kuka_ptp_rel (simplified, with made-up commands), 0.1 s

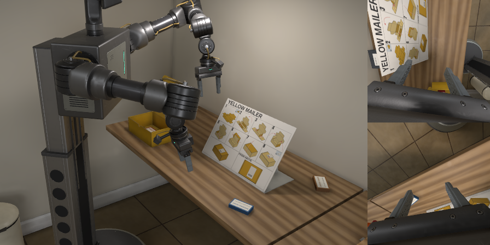R joints 88 17 -110 123 -70 -26 -16, 427 -96 160, 21 12 -97, -50 87 0, 74. L joints 117 40 -109 123 -72 9 -66, 478 240 341, 14 -9 -99, -85 -51 -7, 75. Torso joints 806. Base. Camera 598 -1335 887, -13 90 -41, 99 16 3

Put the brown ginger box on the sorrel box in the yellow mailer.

R: PTP_REL {A1 0.01, A2 -0.08, A3 0.01, A4 -0.04, A5 -0.03, A6 0.03, A7 0.04}
L: PTP_REL {A1 -0.01, A2 0.08, A3 -0.02, A4 -0.01, A5 0.01, A6 -0.01, A7 -0.08}
SET_base({forward 2.2, left 0.0, turn_left -2.59})
